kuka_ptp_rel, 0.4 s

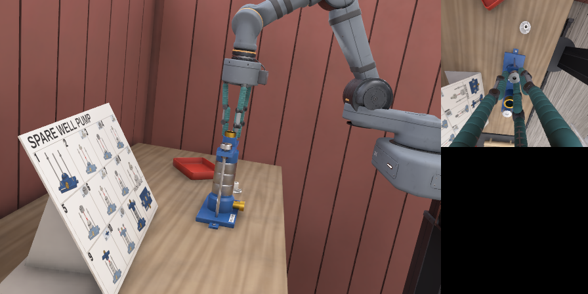R joints 22 -31 21 104 -17 64 -152, 550 -10 214, 0 0 -100, -61 -80 0, 28. Torso joints 803. Base. Camera 461 1018 410, 11 -97 -23, -98 -14 13

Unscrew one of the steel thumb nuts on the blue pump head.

PTP_REL {A1 -1.85, A2 2.73, A3 -0.37, A4 0.68, A5 0.13, A6 -0.43, A7 17.00}
GRIP(43.1)
